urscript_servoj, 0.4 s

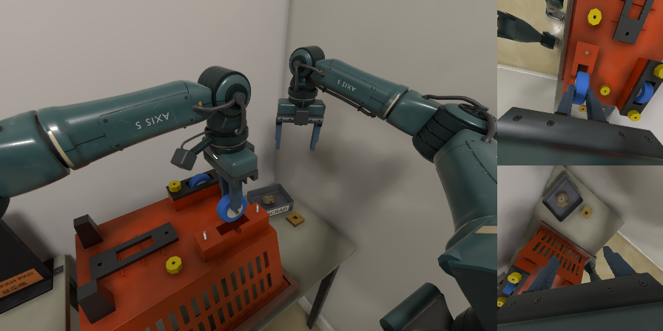R joints 92 57 -77 76 -92 104 -128, 517 -400 367, 0 1 -100, -54 -84 0, 83. L joints 100 -14 -87 66 -81 94 -2, 406 -159 363, -1 0 -100, 99 12 -1, 23. Torso joints 417. Base. Camera 108 -41 663, 73 -38 -57, -46 -89 0
servoj([1.6023, 0.9917, -1.3456, 1.3291, -1.6089, 1.8192, -2.2338]) # right
rq_move(62) # right
servoj([1.7453, -0.2476, -1.5157, 1.1539, -1.4139, 1.6471, -0.0364]) # left
rq_move(202) # left
set_torso([0.417])
set_base([0.000, 0.000, 0.0000])

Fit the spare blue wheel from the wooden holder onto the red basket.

servoj([1.6021, 0.9913, -1.3454, 1.3273, -1.6084, 1.8198, -2.2332]) # right
servoj([1.7298, -0.2482, -1.5295, 1.1581, -1.4226, 1.6327, -0.0321]) # left
rq_move(212) # left
set_base([0.000, 0.000, 0.0001])
